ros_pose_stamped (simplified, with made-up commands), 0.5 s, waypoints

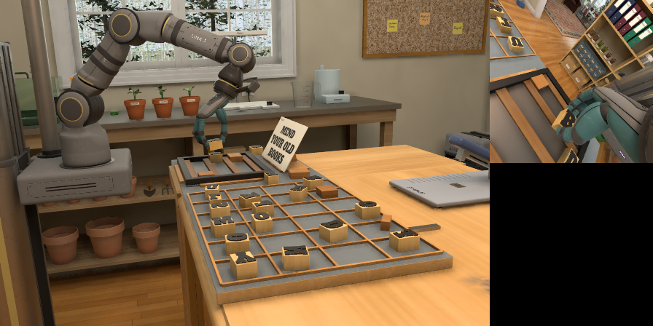R 391 -230 94, 8 2 -100, -98 -19 -9, 29, tips 13 18 104, 18 60 105, 3 60 105. Base. Camera 222 -1319 297, 21 95 -23, 97 -23 -4
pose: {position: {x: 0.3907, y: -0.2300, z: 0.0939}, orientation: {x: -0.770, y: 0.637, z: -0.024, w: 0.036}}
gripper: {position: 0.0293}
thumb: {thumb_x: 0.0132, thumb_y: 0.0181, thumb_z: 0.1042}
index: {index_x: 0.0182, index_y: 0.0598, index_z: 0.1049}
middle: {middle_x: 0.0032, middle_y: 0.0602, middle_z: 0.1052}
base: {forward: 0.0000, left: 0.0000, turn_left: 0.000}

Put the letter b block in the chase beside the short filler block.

pose: {position: {x: 0.3523, y: -0.2980, z: 0.0750}, orientation: {x: -0.708, y: 0.703, z: -0.044, w: 0.047}}
gripper: {position: 0.0143}
thumb: {thumb_x: 0.0140, thumb_y: 0.0306, thumb_z: 0.1013}
index: {index_x: 0.0179, index_y: 0.0516, index_z: 0.1029}
middle: {middle_x: 0.0033, middle_y: 0.0552, middle_z: 0.1040}
